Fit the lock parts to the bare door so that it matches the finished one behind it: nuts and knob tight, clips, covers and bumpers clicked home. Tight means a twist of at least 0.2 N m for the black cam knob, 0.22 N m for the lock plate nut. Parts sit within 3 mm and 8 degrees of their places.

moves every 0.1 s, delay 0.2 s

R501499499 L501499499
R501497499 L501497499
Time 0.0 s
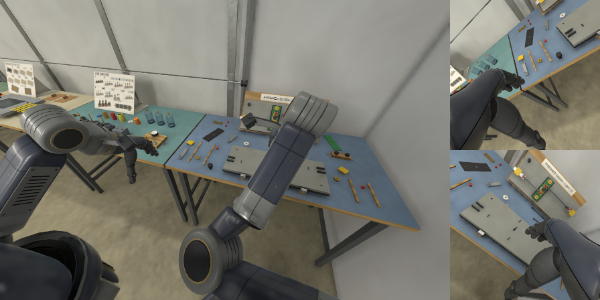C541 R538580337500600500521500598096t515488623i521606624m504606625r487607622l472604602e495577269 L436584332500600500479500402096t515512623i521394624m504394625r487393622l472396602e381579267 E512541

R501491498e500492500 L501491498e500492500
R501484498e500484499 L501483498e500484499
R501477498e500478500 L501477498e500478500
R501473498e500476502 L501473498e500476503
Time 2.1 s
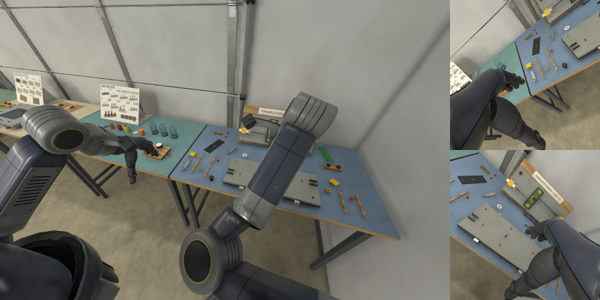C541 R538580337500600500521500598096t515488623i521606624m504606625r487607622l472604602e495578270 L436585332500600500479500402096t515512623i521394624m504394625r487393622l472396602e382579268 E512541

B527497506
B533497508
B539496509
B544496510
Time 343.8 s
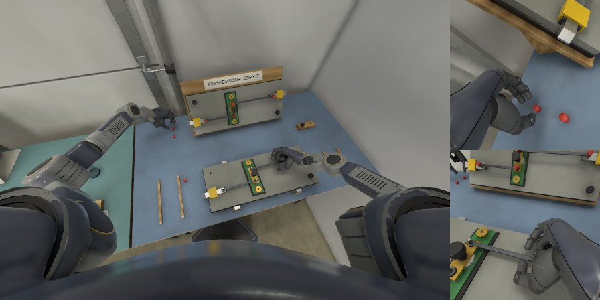C560 R555653323442581486477500597010t518529606i518564608m506544571r490541563l478540555e623577244 L426656382505600507449508414024t515473625i524434625m506434625r490460566l479461560e394589283 E500560

R500496499r500500502l500500502
R500492499l500500502
R500487499r500499501
R500487499l500500502
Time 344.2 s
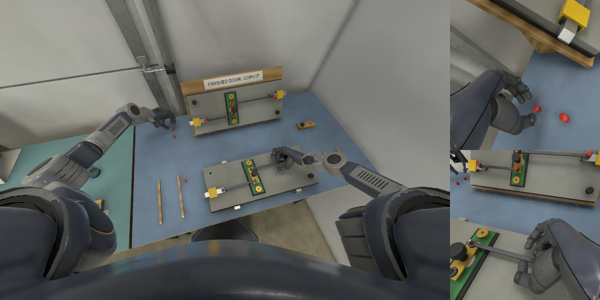C560 R555652323442581486477500597010t517529607i518565608m506544574r490541565l478540558e623576244 L426656382505600507449508414024t515473625i524434625m506434625r490460566l479461560e394589283 E500560

hold
Rl501500501
hold
hold
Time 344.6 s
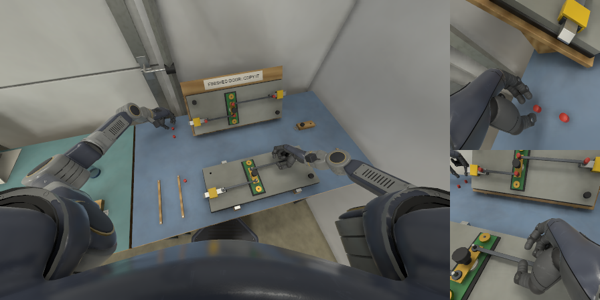C560 R555649323442581486477500597010t517529607i518565608m506544574r490540566l479539560e624573244 L426656382505600507449508414024t515473625i524434625m506434625r490460566l479461560e394589283 E500560

Rt500500501i499501502m500500501
Rt501493509i499509511m499501512
Rt501479517i501525517m498509532
Rt501469516i505535513m499537547
Rt498468508i504528505m501559538
Rt498479501i505514500m502547520
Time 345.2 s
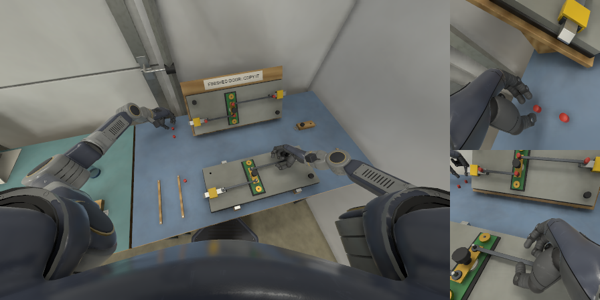C560 R555649323442581486477500597032t518517620i517582623m505546596r490540566l479539560e624573244 L426656382505600507449508414024t515473625i524434625m506434625r490460566l479461560e394588283 E500560

Rt497489499i503507499m502528503
Rt498495499m500512500
hold
Rm500504500
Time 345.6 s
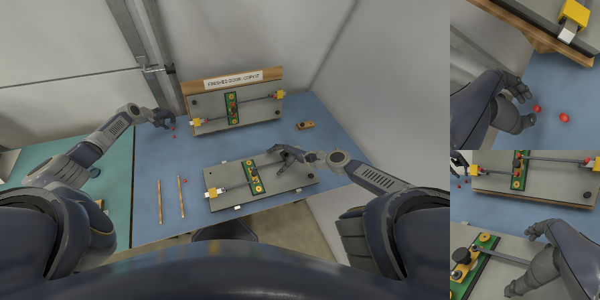C560 R555649323442581486477500597096t516489623i523605625m506601626r490540566l479539560e624573244 L426656382505600507449508414024t515473625i524434625m506434625r490460566l479461560e394588283 E500560

L500500499
L502502500
L504505501
L503508501
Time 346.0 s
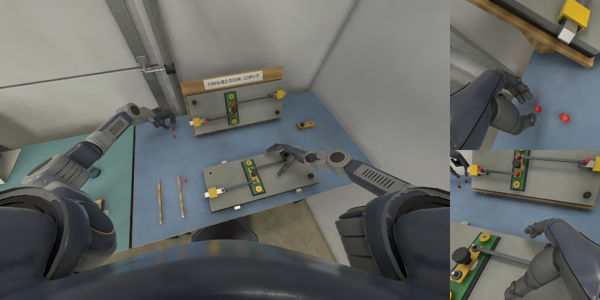C560 R555649323442581486477500597096t515488623i524606624m506606626r490540566l479539560e624573244 L426656382505600507449508414024t515473625i524434625m506434625r490460566l479461560e395589284 E500560

L501511499e505503503
L500512498e504503502
L499511499
L500507499
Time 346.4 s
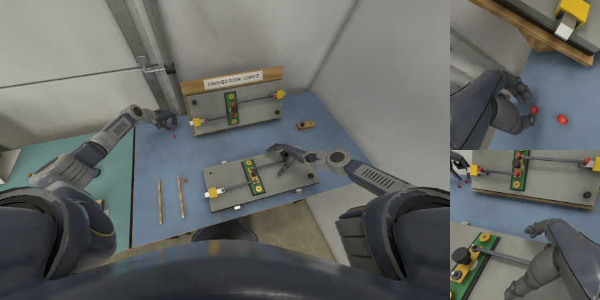C560 R555649323442581486477500597096t515488623i524606624m506606626r490540566l479539560e624573244 L427661383505600507449508414024t515473625i524434625m506434625r490460566l479461560e396590285 E500560

R500499499 L500504499
hold
hold
hold
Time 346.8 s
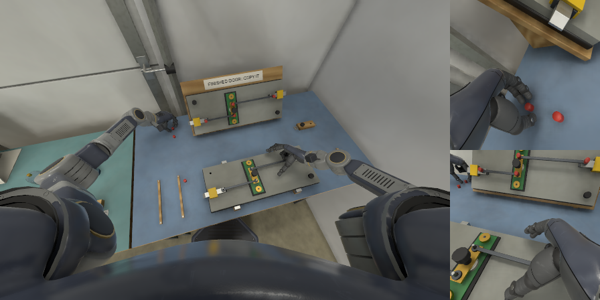C560 R555648323442581486477500597096t515488623i524606624m506606626r490540566l479539560e624573244 L427663383505600507450508414024t515473625i524434625m506434625r490460566l479461560e398591285 E500560

hold
Lt500494500i500505500m500505500
hold
Lt500493500i500505500m500505500
Lt500494500i500505500m500505500
Lt500495500i500505500m500505500
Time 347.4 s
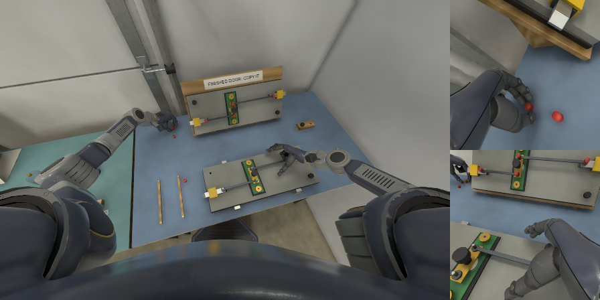C560 R555649323442581486477500597096t515488623i524606624m506606626r490540566l479539560e624573244 L427663383505600507449508414015t515468625i524438625m506438625r490460566l479461560e398591285 E500560

Lt500494500i500506500m500505500
Lt500494500i499506500m500506500
Lt500497499i499503500m500501500
Lt500493497i499502498m500503498l500500499
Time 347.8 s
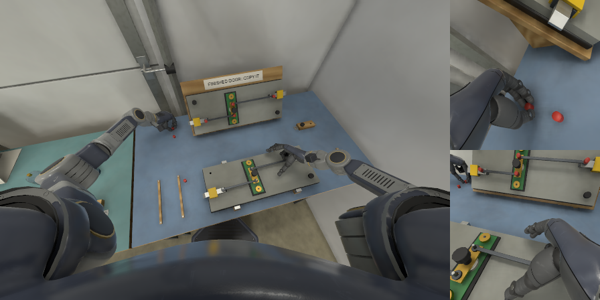C560 R555648323442581486477500597096t515488623i524606624m506606626r490540566l479539560e624573244 L427663383505600507449508414007t515465626i524443626m506443626r490460566l479461560e398591285 E500560

Lt501489496i499504498m500504497r500500497l501500497
hold
Lr500500497
Li499505498r500500497l501500497
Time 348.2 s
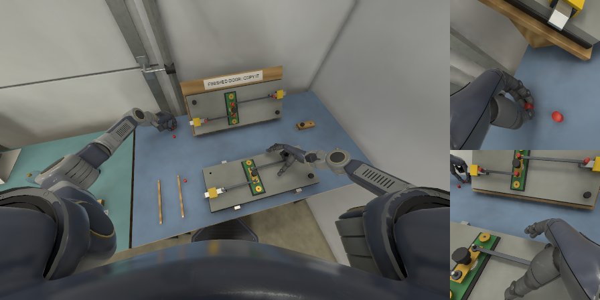C560 R555649323442581486477500597096t515488623i524606624m506606626r490540566l479539560e624573244 L427664383505600507449508414005t515463625i524443626m507443625r490460564l479461557e398591285 E500560

hold
hold
Lm499505498r500500497l500500498
hold
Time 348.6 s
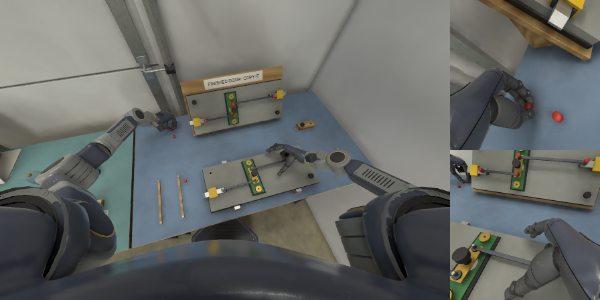C560 R555648323442581486477500597096t515488623i524606624m506606626r490540566l479539560e624573244 L427664383505600507449508414005t515463625i524444625m507443625r490460561l480461555e398591285 E500560

L499500499
Lm500504498r500499498l500499498
hold
hold
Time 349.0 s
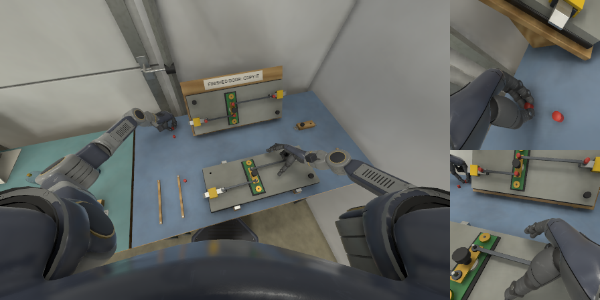C560 R555648323442581486477500597096t515488623i524606624m506606626r490540566l479539560e624573244 L427664383505600507449508414005t516463625i524443625m506443625r491460558l479461553e398592285 E500560

Lt500491497r499499499l500499499
hold
L500500499
R502498499500500499500t500510501i500491501m500494499 L500499499r500498499l500499500
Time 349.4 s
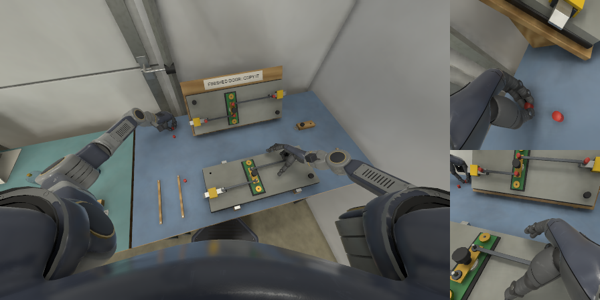C560 R555649323442581486477500597096t515488623i524606624m506606626r490540566l479539560e624573244 L427664383505600507449508414005t516463624i524443625m506443625r490459557l478459551e398592285 E500560

R508493501501500498500t500516501i500485501m500488499 L500496499
R515489502501500497500t500515501i500486501m500488500e504486499 L500493499
R525491503502500495500t500512500i500488500m500487500e503487497 L500488499
R535494505503500493500t500513500i500488500m500487501e502490494 L500482499
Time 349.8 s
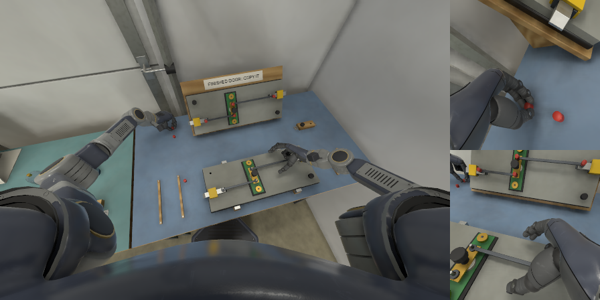C560 R559646324445582487477500597077t515502624i524592625m506596625r490540566l479539560e625570243 L427662383505600507449508414005t515463624i524443625m506443625r490457556l478458551e397591285 E500560

R546496508504500491500t500514500i500489500m500488500e501493492 L500476499
R554498509505500489500t500513500i500489500m500488500e500496492 L501473496
R558499510505500488500t500510500i500488500m500488500e500497493 L503471488500502500500
R560499510505500487500t500509500i500488500m500488500e500499497 L505472477500504500500
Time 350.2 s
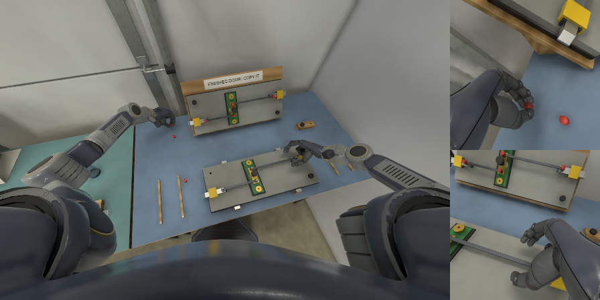C560 R578645328456590492477497597048t515517624i524579626m506581625r490540566l479539560e626567239 L428653382505600507449508414005t515463624i524443625m506443625r490457556l478458551e393586284 E500560

R561498510505500487500t500508500i500494500m500489500e500500499 L509478462500506500500
R560498510505500487500t500503500i500495500m500495500e500501502 L513486450500509500500
R560499510505500487500i500499500m500499500e500503505 L516493444500510500500
R559501511505500487500t500503499i500495499m500498499e499506507 L520497444499510499500
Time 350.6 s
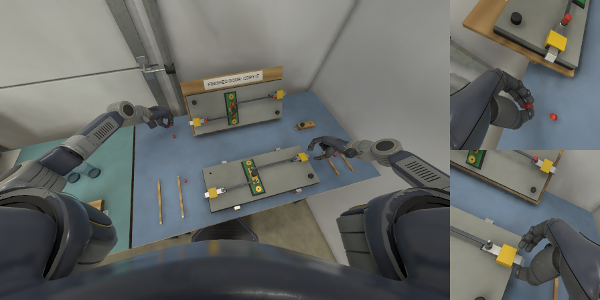C560 R606645333474597499476494597027t515526625i524569626m506568625r490540566l479539560e626566237 L431644367504600507442509419005t515463624i524443625m506443625r490457556l478458551e384583272 E500560

R557503511505500488500t500501500i500499500m500499500e499509511 L528499448499510499500
R552507509504501489500t501506499i500497499m500497499r500500499l500500499 L535500454499510500500
R540514507503501491500t501510498i499495499m500495499r500500497l500500497 L543501461499509500500e499502493
R527519504502500493500t500499500i500501500m500499500r500500501l500499500 L549500468500507500500e503504504
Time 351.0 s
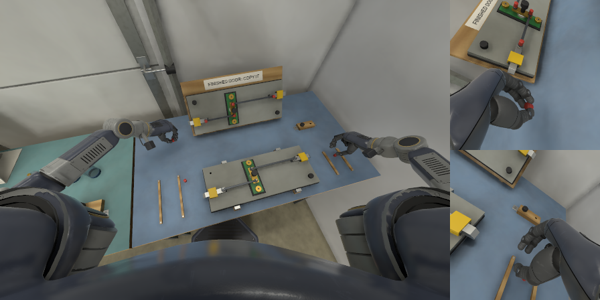C560 R632647338492599506475492596023t515528624i524565625m506567625r490540566l479539559e625570242 L443643345505600506430508429005t515463624i524443625m506443625r490457556l478458551e381584259 E500560

R513522502m500501501r500500501l500500501 L553500475500506499500
R504520500t499494501 L555500480499506499500
R499511499l500500501 L556500483499505500500
L556499484500505500500
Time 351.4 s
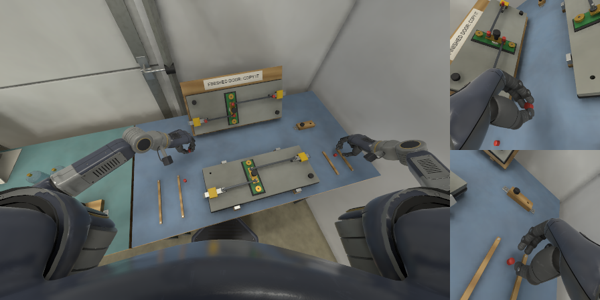C560 R640656339497600507474492596023t515528624i524566625m506566625r490540566l479539559e623577246 L466643333506600505424508436005t515463624i524443625m506443625r490457556l478458551e384588263 E500560

L556499484500505499500
L556499483500505499500
L556499483501505500500
L556500484501504500500
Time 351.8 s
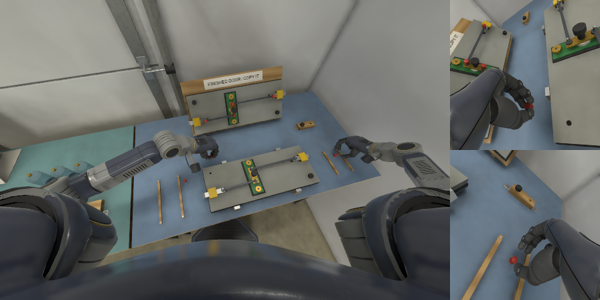C560 R640656339498600508474492596024t515528624i524566625m506566625r490540566l479539560e622578245 L491643326507600504419508442005t515463624i524443625m506443625r490457556l478458551e396599274 E500560

L554500484500504499500e540515525
L549500485500504499500e538510524
L541500487501504500500e534507519
L533499489501503499500e528504514
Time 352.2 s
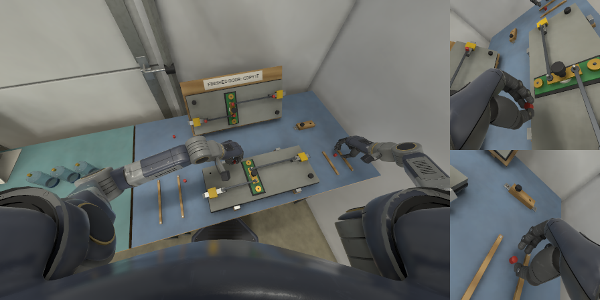C560 R639657339498600508474492596024t515528624i524566625m506566625r490540566l479539560e622578245 L515643319507600504416508447005t515463624i524443625m506443625r490457556l478458551e413606285 E500560

L526499492500502499500e523502511
L519499494500502499500
L510499496
hold
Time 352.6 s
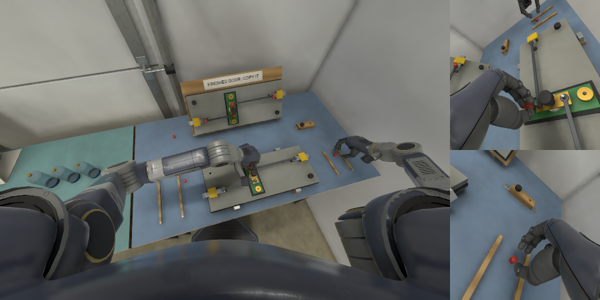C560 R639657339498600508474492596024t515528624i524566625m506566625r490540566l479539560e622578245 L527643316507600504413508451005t515463624i524443625m506443625r490457556l478458551e424607290 E500560

hold
hold
hold
hold
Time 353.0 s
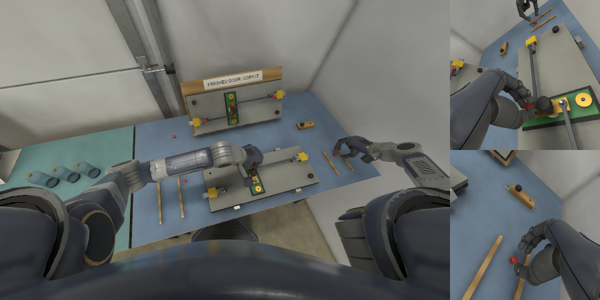C560 R639657339498600508474492596024t515528624i524566625m506566625r490540566l479539560e622578245 L528643316508600504413509451005t515463624i524443625m506443625r490457556l478458551e424607290 E500560

R499498500 L498500499
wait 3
L499502499500500501500
L499505499500500502500
L499505499
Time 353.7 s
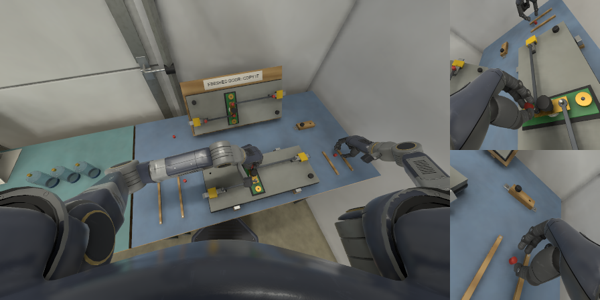C560 R639656340498600508474492596024t515528624i524566625m506566625r490540566l479539560e622578245 L528643316508600504413509451005t515463624i524443625m506443625r490457556l478458551e424607290 E500560

L499504499
L499504499
L499505499
hold
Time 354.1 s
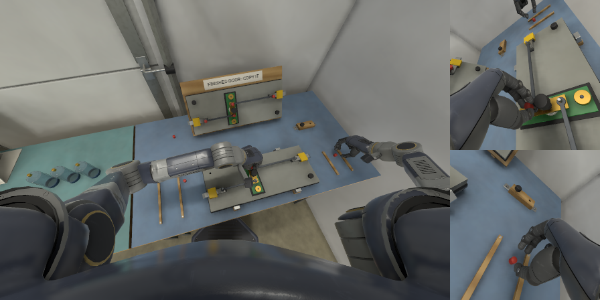C560 R639656339498600508474492596024t515528624i524566625m506566625r490540566l479539560e622578245 L528646316506600504413507451005t515463624i524443625m506443625r490457556l478458551e425608290 E500560

hold
hold
L499501501
hold
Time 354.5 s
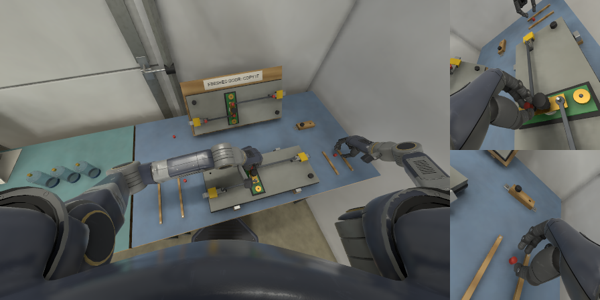C560 R639656340498600508474492596024t515528624i524566625m506566625r490540566l479539560e622578246 L528646316506600504413507451004t515463624i524444625m506444625r490457556l478458551e425608290 E500560

hold
L498500499
L498500498
hold
